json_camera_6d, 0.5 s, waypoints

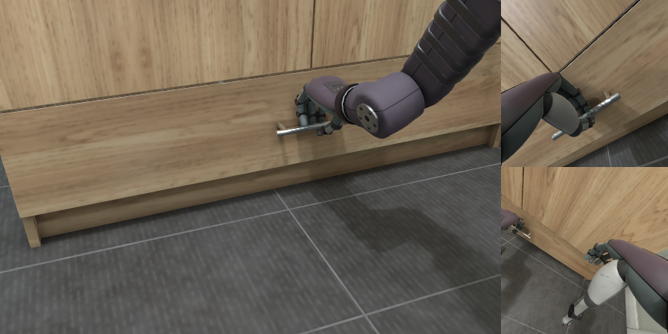R 486 -283 726, 1 86 51, -34 -47 81, 114, tips 15 -24 137, 21 109 141, 4 109 141, -13 110 136, -28 111 118. L 132 -82 937, -21 46 86, 29 87 -40, 0, tips 15 -30 140, 19 -40 136, 4 -40 136, -12 -45 134, -26 -37 114. Camera 476, -1 -86 -51
{"right": {"position": [0.486, -0.283, 0.726], "rotation": [-0.939, 0.183, -0.292, -0.344, -0.472, 0.812], "gripper": 0.114, "thumb": [0.015, -0.024, 0.137], "index": [0.021, 0.109, 0.141], "middle": [0.004, 0.109, 0.141], "ring": [-0.013, 0.110, 0.136], "little": [-0.028, 0.111, 0.118]}, "left": {"position": [0.132, -0.082, 0.937], "rotation": [0.933, -0.166, 0.319, 0.290, 0.872, -0.396], "gripper": 0.000, "thumb": [0.015, -0.030, 0.140], "index": [0.019, -0.040, 0.136], "middle": [0.004, -0.040, 0.136], "ring": [-0.012, -0.045, 0.134], "little": [-0.026, -0.037, 0.114]}}

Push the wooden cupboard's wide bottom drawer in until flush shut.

{"right": {"position": [0.486, -0.283, 0.727], "rotation": [-0.939, 0.184, -0.292, -0.345, -0.473, 0.811], "gripper": 0.114, "thumb": [0.015, -0.024, 0.137], "index": [0.021, 0.109, 0.141], "middle": [0.004, 0.109, 0.141], "ring": [-0.013, 0.110, 0.136], "little": [-0.028, 0.111, 0.118]}, "left": {"position": [0.143, -0.086, 0.910], "rotation": [0.939, -0.180, 0.294, 0.291, 0.870, -0.397], "gripper": 0.038, "thumb": [0.015, -0.011, 0.139], "index": [0.021, -0.071, 0.140], "middle": [0.004, -0.068, 0.140], "ring": [-0.012, -0.072, 0.136], "little": [-0.029, -0.073, 0.121]}}
